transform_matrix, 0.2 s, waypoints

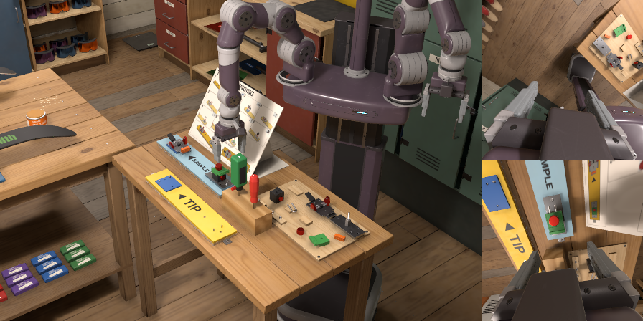R 294 -337 149, 0 0 -100, -86 51 0, 93. L 249 332 429, 0 1 -100, 0 -100 -1, 94. Base. Camera 2002 431 1346, -77 -33 -55, -39 92 0
right matrix: -0.513 -0.859 0.003 0.294 -0.859 0.513 -0.003 -0.337 0.001 -0.004 -1.000 0.149; gripper: 0.093
left matrix: 1.000 0.000 -0.004 0.249 0.000 -1.000 0.007 0.332 -0.004 -0.007 -1.000 0.429; gripper: 0.094
base: 0.000 0.000 0.000

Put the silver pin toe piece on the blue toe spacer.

right matrix: -0.511 -0.860 0.001 0.278 -0.860 0.511 0.003 -0.288 -0.003 0.001 -1.000 0.145
left matrix: 1.000 0.000 -0.004 0.248 0.000 -1.000 0.004 0.333 -0.004 -0.004 -1.000 0.429
